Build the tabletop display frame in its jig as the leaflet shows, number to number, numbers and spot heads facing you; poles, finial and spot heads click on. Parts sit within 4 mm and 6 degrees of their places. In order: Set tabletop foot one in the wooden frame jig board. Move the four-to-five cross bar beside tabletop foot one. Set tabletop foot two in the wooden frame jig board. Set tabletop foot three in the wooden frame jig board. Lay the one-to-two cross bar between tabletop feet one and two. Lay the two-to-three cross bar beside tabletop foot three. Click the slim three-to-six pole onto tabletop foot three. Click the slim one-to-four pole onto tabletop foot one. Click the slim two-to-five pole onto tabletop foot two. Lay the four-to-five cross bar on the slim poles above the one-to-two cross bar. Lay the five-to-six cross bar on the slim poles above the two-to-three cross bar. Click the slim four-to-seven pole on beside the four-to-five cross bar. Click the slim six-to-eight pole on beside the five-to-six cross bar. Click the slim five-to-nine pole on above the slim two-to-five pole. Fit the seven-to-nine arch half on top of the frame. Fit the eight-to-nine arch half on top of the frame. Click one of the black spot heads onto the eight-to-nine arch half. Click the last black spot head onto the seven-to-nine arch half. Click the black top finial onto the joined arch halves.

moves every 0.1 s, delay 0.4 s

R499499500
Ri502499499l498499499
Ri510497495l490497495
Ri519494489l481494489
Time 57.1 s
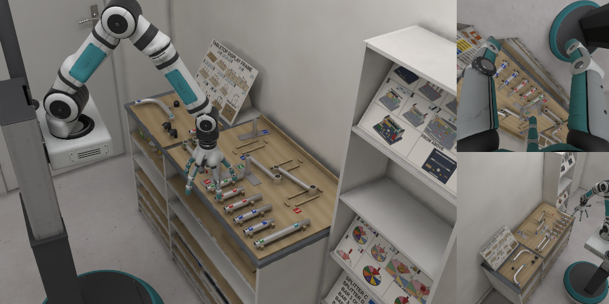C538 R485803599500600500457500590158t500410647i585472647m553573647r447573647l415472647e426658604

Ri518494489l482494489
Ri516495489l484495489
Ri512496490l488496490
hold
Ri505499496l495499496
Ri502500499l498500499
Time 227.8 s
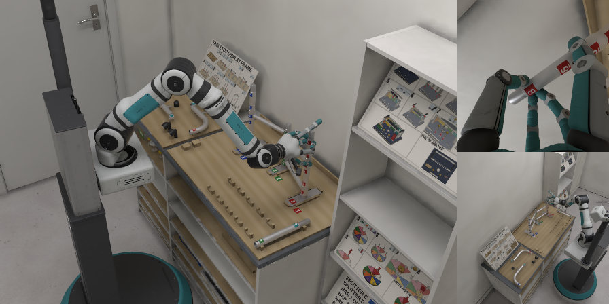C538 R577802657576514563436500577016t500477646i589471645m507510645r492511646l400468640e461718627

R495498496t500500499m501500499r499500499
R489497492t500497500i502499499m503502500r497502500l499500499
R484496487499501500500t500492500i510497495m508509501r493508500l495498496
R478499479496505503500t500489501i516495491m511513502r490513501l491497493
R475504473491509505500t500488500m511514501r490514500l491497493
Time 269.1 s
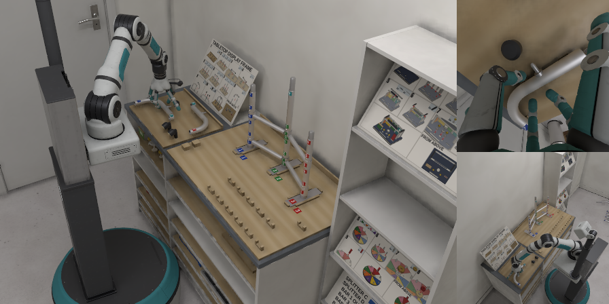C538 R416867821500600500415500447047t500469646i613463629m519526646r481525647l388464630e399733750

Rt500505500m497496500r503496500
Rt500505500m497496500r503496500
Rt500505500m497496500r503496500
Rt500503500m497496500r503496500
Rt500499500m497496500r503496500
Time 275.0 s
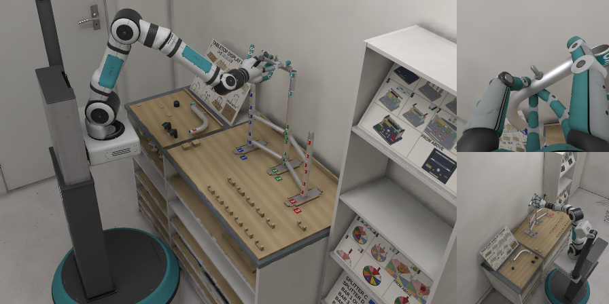C538 R542755724570500572500600500018t500481646i589471645m509514645r491514645l403468642e413699678

R499499500
R499501500500499500500
R499504500
R499505500
R499505500
R499504499
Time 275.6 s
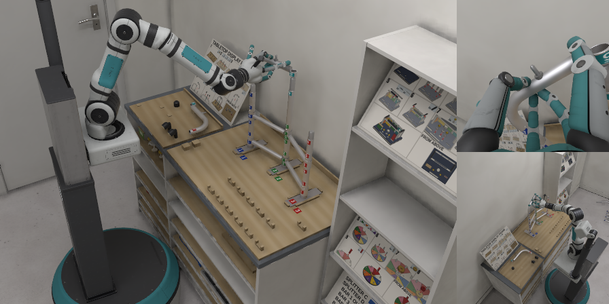C538 R541755724570500572500600500018t500481646i589471645m509514645r491514645l402468642e413699678

R499505499
R499505499
R499504499
R499504499
R499505499
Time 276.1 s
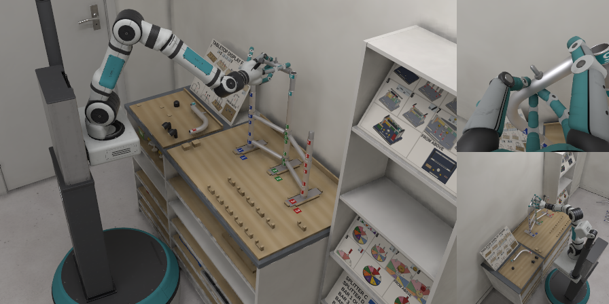C538 R541758724569500572500600500018t500481646i589471645m509514645r491514645l402468641e415699678

R499505500
R499505500
R499505499
R499505499
R499504499
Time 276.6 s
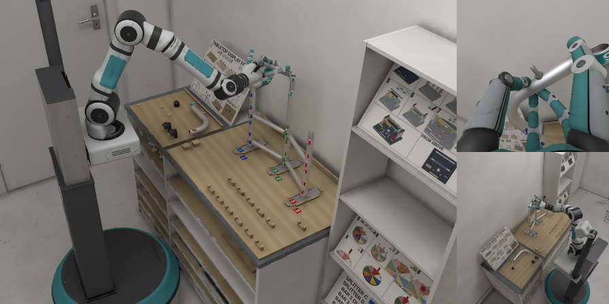C538 R541761724569500572500600500018t500481646i589471645m509514645r491514645l402468641e416700678

R499504499
R499505499
R499505499t500533474l498500499
R499505500
R499504500
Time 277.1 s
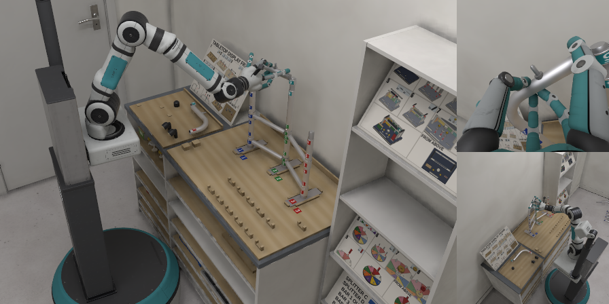C538 R541764724569500572500600500019t500481646i589471645m509514645r491514645l402468641e418701678

R499504499
R499504499
R499505499
R499505500
R499505500
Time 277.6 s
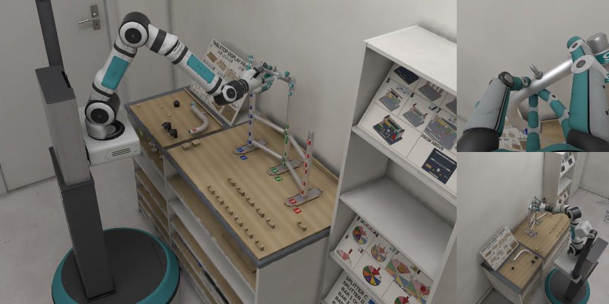C538 R541767724569500572500600500019t500481646i589471645m509514645r491514645l401468641e420702678

R499504499
R499503499m506475488r492475489
hold
R499501500
hold
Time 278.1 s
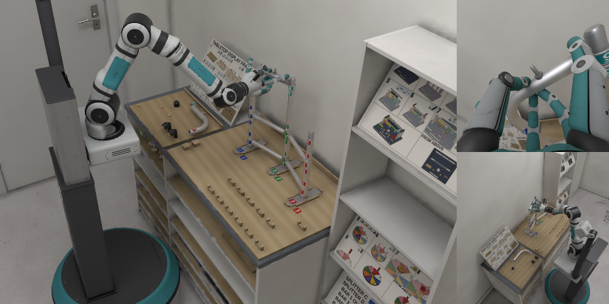C538 R541770724569500572500600500019t500481646i589471645m509514645r491514645l400468640e422703678

R499501499
Rt500535473
Rt500528481m502482492r498482492
R499499500t500510495m500495498r500495498
R499498500t500499500m500501500r500501500
hold
R499498499m501500500r498500500
R497498497t500500499m502500500r498500500
R495498495t500498499m503502500r497502500
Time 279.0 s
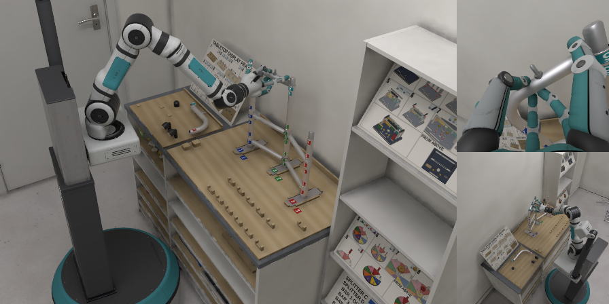C538 R541771724569500572500600500019t500480646i589471645m510513645r490513645l400468640e422703678

R490495491t500493499i508498496m507507500r493507500l496499497
R485493489t500489500i513496492m510512500r490512500l494498496
R474498492499501503500t500488501i513496492m509513501r491513501
R466507500498503507500t500490501i513496492m507510502r493510502l494498495
R463519516496504511500t500495500i509497494
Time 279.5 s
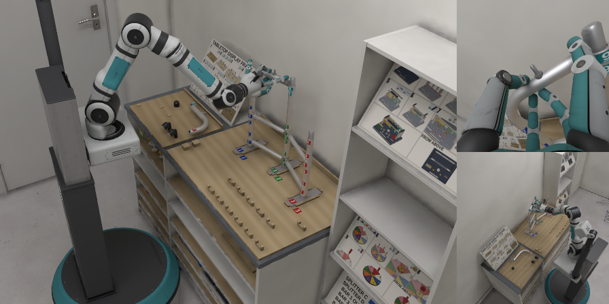C538 R540771723569500572500600500026t500477646i589471645m511516645r489516645l400468640e420702677

R466530530494504514500t500498500i508498494
R468536537493503515500i506498495
R469536537492503516500l496499497
R469536536491503516500i503499497
R469536537489503516500l496499497
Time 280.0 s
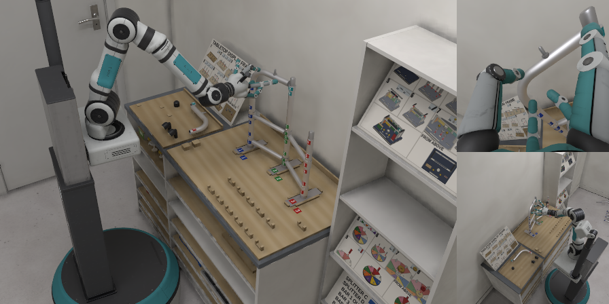C538 R527774723572509569491600497057t500463646i606465635m522529646r478529647l395466637e409697678

R469536537488502516500l496498496
R469536537488502517500i504499496l496498496
R470536537487502517500i504499496l496498496
R472534535487501516500i504499496
R478526527490500513500i504499496
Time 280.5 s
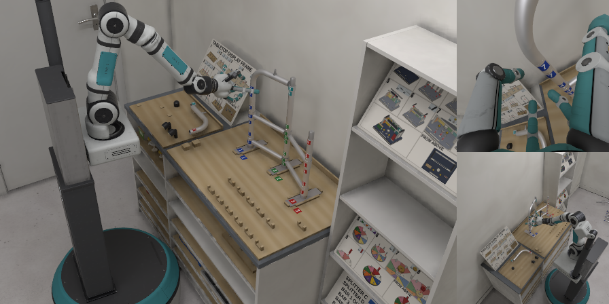C538 R510795742569540560462591483059t500462646i611464631m522530647r478530647l392465634e400695684

R485517517494500509500i504499496
R489513512495501506500i504499496
R490512511496501505500
R489512512496500505500i504498496
R488514515495500506500
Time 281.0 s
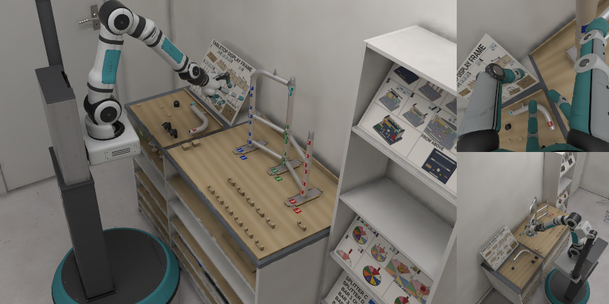C538 R495814761555570546439571466059t500462646i609465632m522530647r478530647l388463630e402696692

R480524524491501511500
R473533533488501515500i502499498
R470537538487500516500i501500499
R470537538487500516500
R470538537488500515500
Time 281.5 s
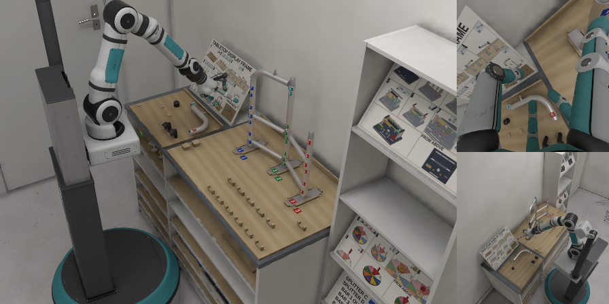C538 R489821768547579539431561460059t500462646i611464631m522530647r478530647l388463629e405698698

R472537535490500513500
R478534528492500510500
R484528520494500507500
R492521511497500504500
R498515504
